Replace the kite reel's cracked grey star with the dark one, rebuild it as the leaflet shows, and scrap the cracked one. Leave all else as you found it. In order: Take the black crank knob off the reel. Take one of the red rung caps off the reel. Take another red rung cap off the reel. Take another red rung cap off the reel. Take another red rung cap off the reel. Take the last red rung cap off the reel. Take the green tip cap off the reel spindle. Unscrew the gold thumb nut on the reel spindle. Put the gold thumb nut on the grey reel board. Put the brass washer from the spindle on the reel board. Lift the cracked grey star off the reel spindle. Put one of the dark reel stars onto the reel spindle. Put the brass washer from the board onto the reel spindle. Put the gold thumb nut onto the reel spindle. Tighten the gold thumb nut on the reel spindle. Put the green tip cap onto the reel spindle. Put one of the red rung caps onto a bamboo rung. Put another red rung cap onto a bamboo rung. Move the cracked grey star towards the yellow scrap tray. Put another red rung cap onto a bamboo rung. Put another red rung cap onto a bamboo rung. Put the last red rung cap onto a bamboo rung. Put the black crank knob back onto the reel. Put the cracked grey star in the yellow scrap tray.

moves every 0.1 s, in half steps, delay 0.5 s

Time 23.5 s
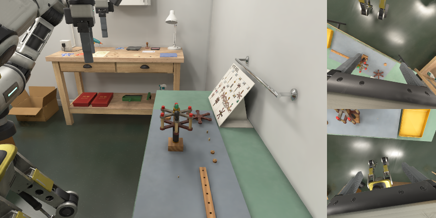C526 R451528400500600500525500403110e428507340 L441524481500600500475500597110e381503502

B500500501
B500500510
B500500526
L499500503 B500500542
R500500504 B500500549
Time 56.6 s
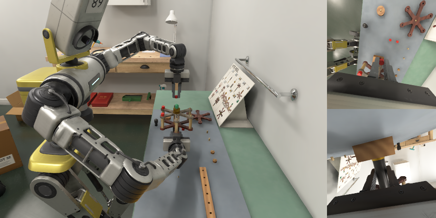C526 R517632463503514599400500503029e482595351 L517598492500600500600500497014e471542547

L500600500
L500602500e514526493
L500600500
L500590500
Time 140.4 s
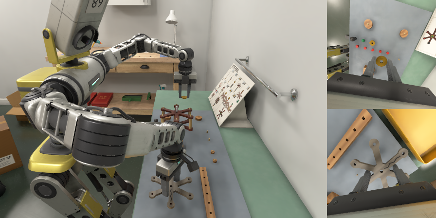C526 R508635382500600500446500416063e476547327 L528603505500600500600500497031e470542548

L473500400e537476444
L475500408e533480446
L481500429
L488502453
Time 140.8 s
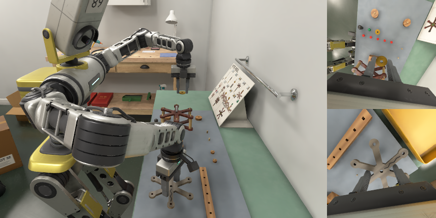C526 R508635382500600500446500416063e476547327 L523592485500600501600500497031e478535539

L495500476
L498500492
hold
hold
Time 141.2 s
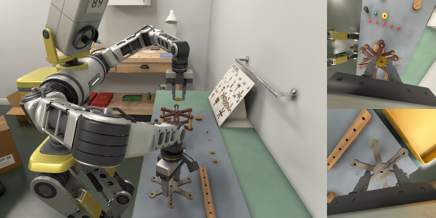C526 R508635382500600500446500416063e476547327 L517592465500600501600500496031e485531527

L501508502
L501516502
L500520500
L500518500
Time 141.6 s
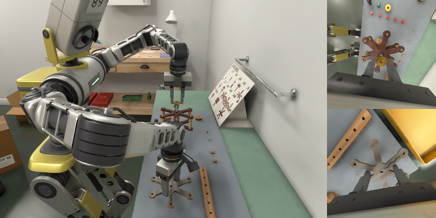C526 R508635382500600500446500416063e476547327 L516592460500600500600500497031e486531525

L500516500
L500514500
L500508500
hold
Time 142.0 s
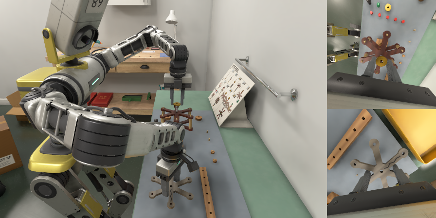C526 R508635382500600500446500416063e476547327 L516595460500600500600500497031e487532525

hold
L500512500
L500524500
L500528500
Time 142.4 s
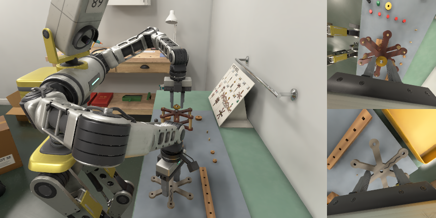C526 R508635382500600500446500416063e476547327 L516598460500600500600500497031e487533525

L500522500e502504499
L500514500e501498497
L500512500500500500515
L501512502501500502513
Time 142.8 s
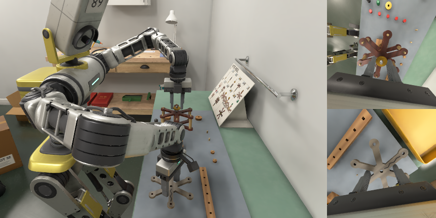C526 R508635382500600500446500416063e476547327 L516600460500600500600500497031e488534525

hold
hold
L498498501
L500482500
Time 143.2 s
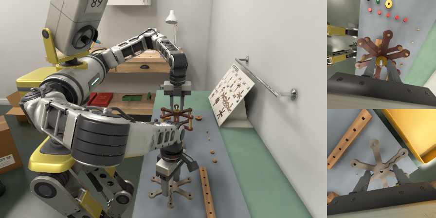C526 R508635382500600500446500416063e476547327 L517602460501600500600499497032e488534525

L500464500
L500454504
L501456511
L501470529
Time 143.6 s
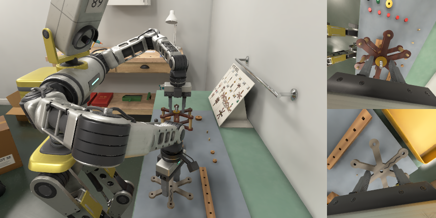C526 R508635382500600500446500416063e476547327 L516603460500600500600500496044e488535525

L499486552
L499496579e458508561
L498500597e449512568
L498502604e441520571
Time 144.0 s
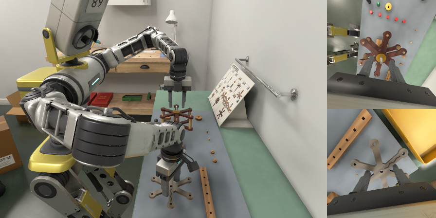C526 R508635382500600500446500416063e476547327 L516596461500600500600500497044e487533525

L497504606e438526568
L498514604e441530558
L498530597e448534548
L499552580e455536540
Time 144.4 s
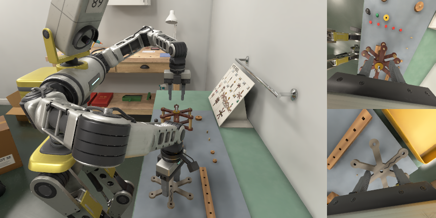C526 R508635382500600500446500416063e476547327 L516593477500600500600500497044e478534538

L500574563e470534526
L499590538
L499600521
L500604509
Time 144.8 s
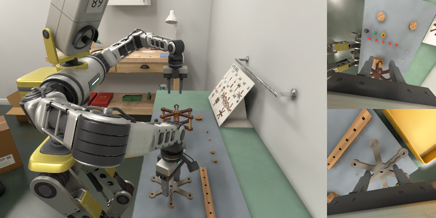C526 R508635382500600500446500416063e476547327 L516596499500600500600500496044e465540551

L501606502
L500602500e519526493
L500594500e522522489
L500570500499500498500e516516492
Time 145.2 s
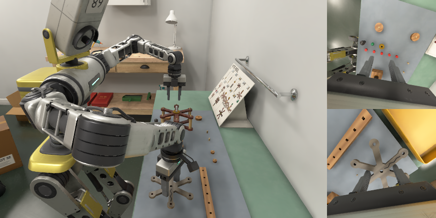C526 R508635382500600500446500416063e476547327 L515615508499600500600501496044e462548554

L500546500
L500522500
hold
hold
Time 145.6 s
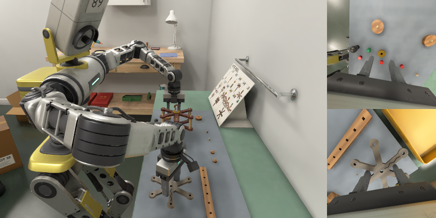C526 R508635382500600500446500416063e476547327 L515637509499600500600501497044e466554553

hold
hold
L501514497
L501530497
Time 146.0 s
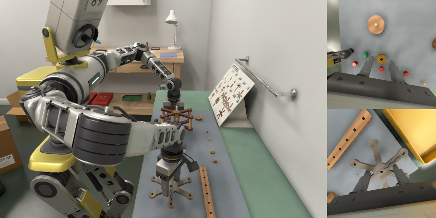C526 R508635382500600500446500416063e476547327 L515643509500600500600500496044e468556552

L499532498
L500522500500500500460
L500512500500500500460
L500504500500500500465
hold
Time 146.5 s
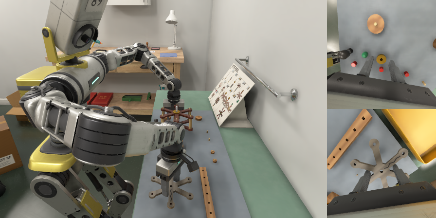C526 R508635382500600500446500416063e476547327 L515646508500600500600500497044e469557551

L500500500
L500484500
L500462500
L500432500
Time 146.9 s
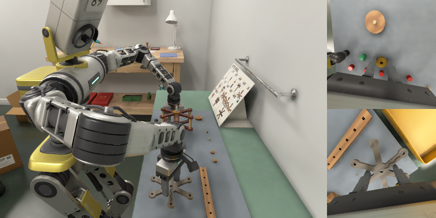C526 R508635382500600500446500416063e476547327 L515649508500600500600500497029e469558551

L500410500
L500396500e475464512
L499392498e479464508
L499392498e481472507
L500394496e489468501
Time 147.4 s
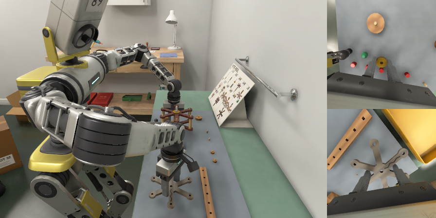C526 R508635382500600500446500416063e476547327 L515641508500600500600500497029e467555552

L501398484
L502404472500496500500
L502428468500470500500
L501454466500440500500
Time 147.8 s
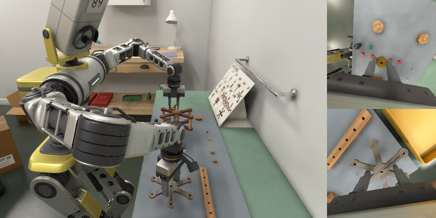C526 R508635382500600500446500416063e476547327 L515621508500600500600500496029e463550554

L500472464500416500500
L502478463500404500500e519472480
L500484460500396500500e522470476
L500486455500390500500e523472473
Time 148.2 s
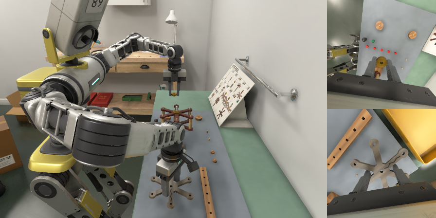C526 R508635382500600500446500416063e476547327 L516598503500600500600500506029e463542553

L500492451498390501500e523474473
L502494450498390501500e525474470
L502496445500390500500e529474464
L501500444500390500500e527472460
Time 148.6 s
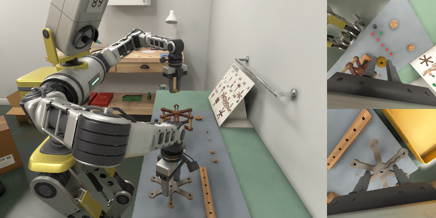C526 R508635382500600500446500416063e476547327 L516593495500600501573499568029e467537548

L501500444499390498500e524472459
L501500444499390498500e524472457
L501500444500390500500e522470454
L501498444500390500500e521470452
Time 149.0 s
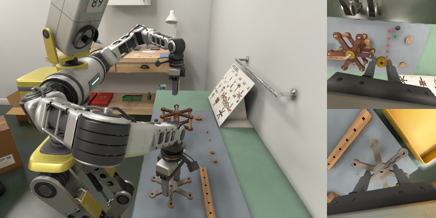C526 R508635382500600500446500416063e476547327 L516592484500600500500500600029e473531541

L500500446499394498500e516472452
L500500451499402498500e513472454
L499500462500424500500e508478462
L499500476500450500500
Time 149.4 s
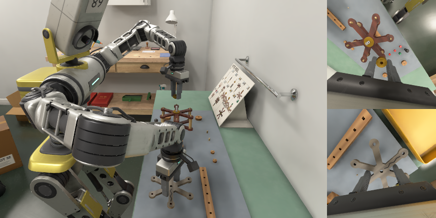C526 R508635382500600500446500416063e476547327 L516592472500600500427499568029e478524532

L501500488497474499500
hold
L500498500500500500500
hold
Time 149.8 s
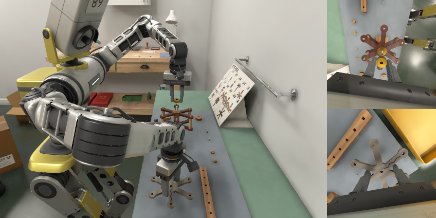C526 R508635382500600500446500416063e476547327 L516592462500600501400500505029e481519522

L500500500
L498508501
L498516501
L498520501
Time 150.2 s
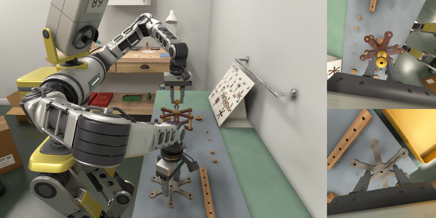C526 R508635382500600500446500416063e476547327 L516592460500600500400500494029e482518520

L500518500
L500516500
L500514500
hold
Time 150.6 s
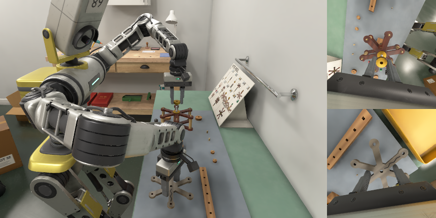C526 R508635382500600500446500416063e476547327 L516593460500600500400500494029e482519520

hold
hold
L500506500
L500512500
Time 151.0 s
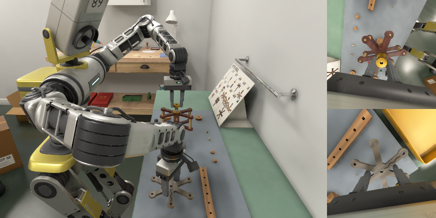C526 R508635382500600500446500416063e476547327 L516597460500600500400500494029e483520520

L500516500
L500514500500506500500
L500508500500544500500
L499506503500586500500e506516508
L501506502500606500500
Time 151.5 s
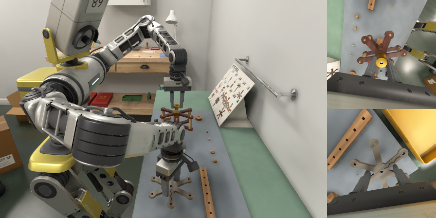C526 R508635382500600500446500416063e476547327 L516598460500600500400500494029e483521520

L500506500500608500500
L501506502501608502500e508522507
L501506502501610502500
L499506503500610500500
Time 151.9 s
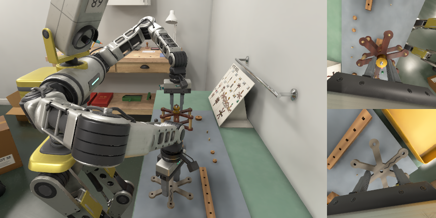C526 R508635382500600500446500416063e476547327 L516600460500600500401500516029e484523521

L499506503500610500500e505520506
L501506502500610500500
L500506500502610499500
L499506503502610499500e505516502
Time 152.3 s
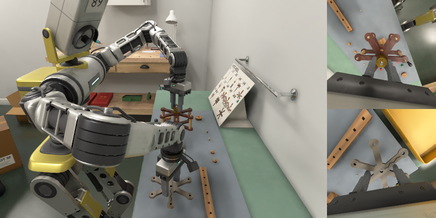C526 R508635382500600500446500416063e476547327 L516600460500600500443500582029e486527523

L499506503501610502500
L501506502501608502500
L501506502502608499500e505516502
L499506503502610499500
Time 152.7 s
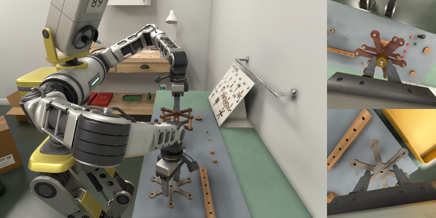C526 R508635382500600500446500416063e476547327 L516600460500600500520500598029e487532525

L499506503500610500500e504516503
L501506502500610500500
L501506502502610499500e503512501
L501506502502610499500
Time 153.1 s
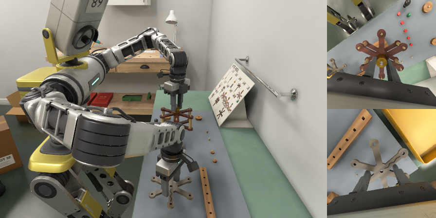C526 R508635382500600500446500416063e476547327 L516600460500600500585500553029e488535526

L501506502500610500500
L501506502500608500500e503510501
L501506502500608500500
L500506500500610500500
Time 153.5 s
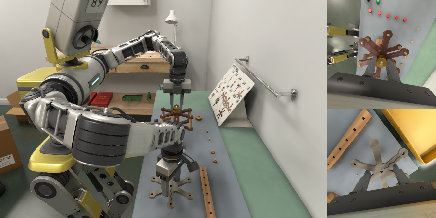C526 R508635382500600500446500416063e476547327 L516600460500600500597500475029e488538526

L501506502500610500500e503514501
L501506502500610500500
L501506502500610500500
L501506502500610500500e503512501
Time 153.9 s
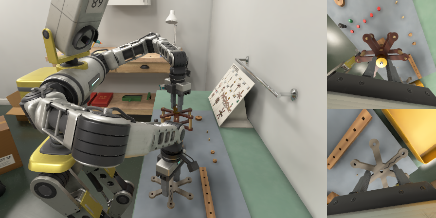C526 R508635382500600500446500416063e476547327 L516600460500600500549500413029e489540527

L501506502500602500500
L498506501500564500500
L498506501500524500515
L501506502500506500507
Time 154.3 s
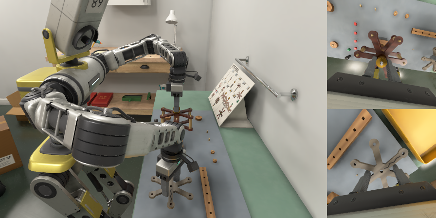C526 R508635382500600500446500416063e476547327 L516600460500600500471500404029e489543527

L501506502
hold
L500500500500492500500
L500500500500454500500e500490496
